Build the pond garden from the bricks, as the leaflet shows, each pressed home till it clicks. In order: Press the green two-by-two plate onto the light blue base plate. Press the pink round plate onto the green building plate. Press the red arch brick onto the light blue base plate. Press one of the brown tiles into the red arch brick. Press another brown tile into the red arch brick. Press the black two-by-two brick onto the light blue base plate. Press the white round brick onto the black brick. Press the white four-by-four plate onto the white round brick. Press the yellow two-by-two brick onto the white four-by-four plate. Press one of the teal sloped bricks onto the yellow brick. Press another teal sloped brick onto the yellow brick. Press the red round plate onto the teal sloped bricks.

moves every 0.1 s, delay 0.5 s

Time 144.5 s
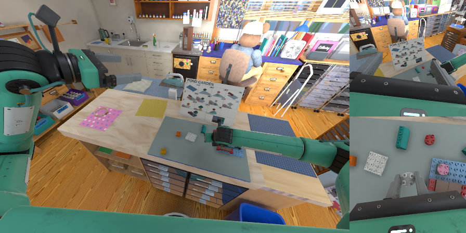C544 R556656357498586551600500504030e639587290 L467537342569526568566516427110e364589298

R545504495500502500500
R532506497500502500500
R519507498
R508503499
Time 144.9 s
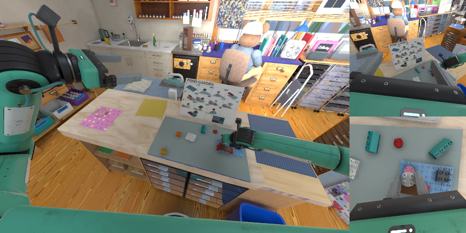C544 R580656356500586552600500501030e651580274 L466537342569526568566516427110e364589298

R502500499
hold
hold
hold
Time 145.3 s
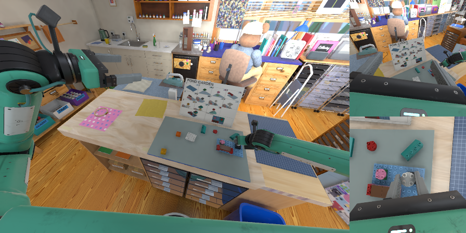C544 R598658354501586551600500497030e656576263 L466537342569526568566516427110e364589298

hold
R499499499
R498499499
hold
hold
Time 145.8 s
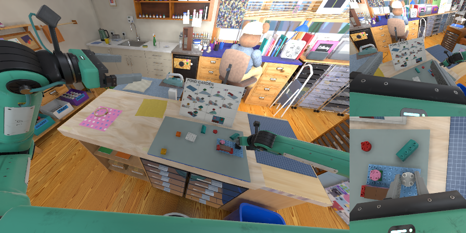C544 R601660354502586551600500497030e657576261 L467537342569526568566516427110e364589298

hold
R499503500
R499507500e498501506
R499507500
R499505500
R499505499
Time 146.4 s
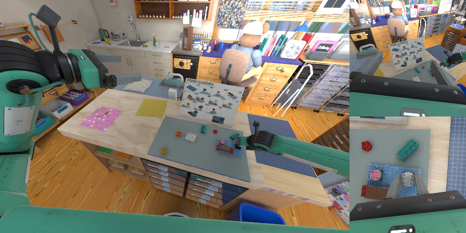C544 R600660354502586551600500497030e657576262 L467537342569526568566516427110e364589298

R500505498
R500507498
R500508499
hold
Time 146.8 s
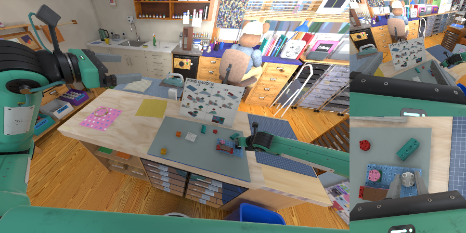C544 R600662354502586551600500497030e656576263 L466537342569526568566516427110e364589298

R500505499
R500501498
R500497498
R499496498
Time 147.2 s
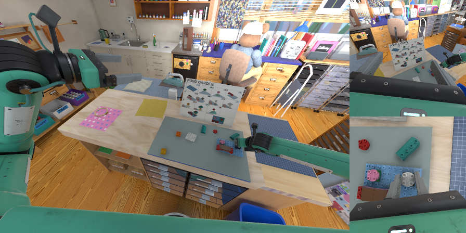C544 R600663355502585552600500497030e656577264 L467537342569526568566516427110e364589299

R499496499
hold
hold
hold
R500500499
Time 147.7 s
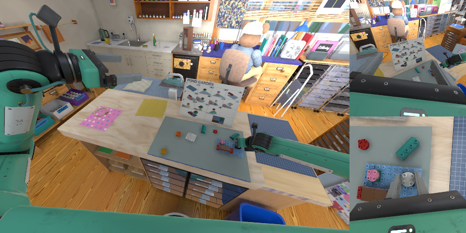C544 R600663354502586551600500497030e656577263 L467537342569526568566516427110e364589298

R500501499500500500510
R499501499500500500507
hold
hold
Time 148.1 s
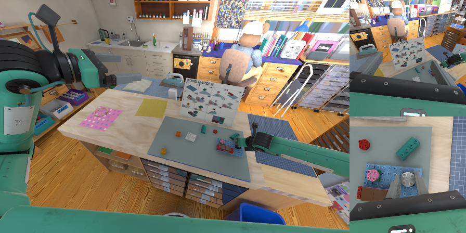C544 R600663354502586551600500497030e656577263 L467537342569526568566516427110e364589298

R500498499
R500491499
R497483499
R485478502500503500500
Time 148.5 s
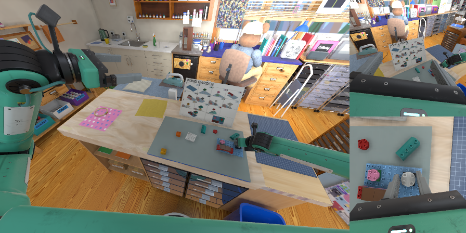C544 R600663354502586551600500497037e656577263 L467537342569526568566516427110e364589298

R472477506500506500500
R459484511500507500500e484507536
R452492513500508500500
R449498513499508500500
R449501512499508500540
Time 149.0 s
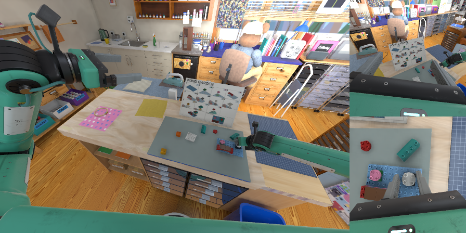C544 R599660355502586551600500497037e656576263 L466537342569526568566516427110e364589298

R449502512500509499540e463519546
R449503512500509499532e459517545
R449504512500508500500e457517541
R449506512500508500500e455517537
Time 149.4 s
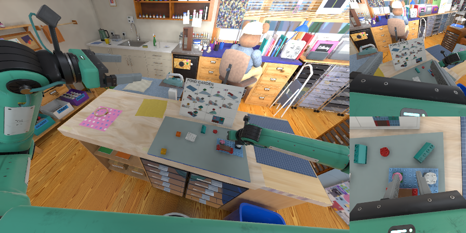C544 R584653359506586551599500487037e650579276 L467537342569526568566516427110e364589298

R451508512500508500500e453517533
R451509512500508500500e450517530
R454511510500508500500e451516525
R461511509500507500500
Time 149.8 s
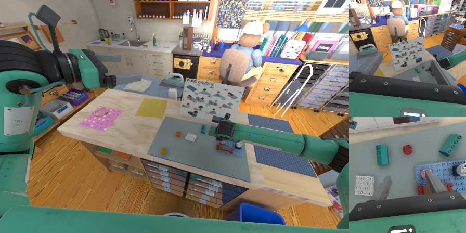C544 R562655364513586549597500474078e635587294 L467537342569526568566516427110e364589298

R473511506500505500500
R485510502501503501500
R495506500
hold
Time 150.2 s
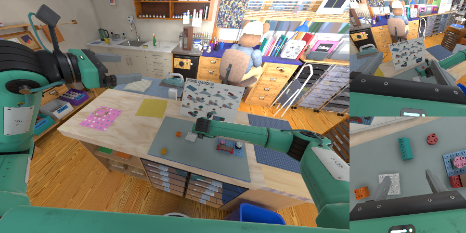C544 R541658370519587546593500462080e615594309 L467537342569526568566516427110e365589298

R501498499500500500500
hold
hold
hold
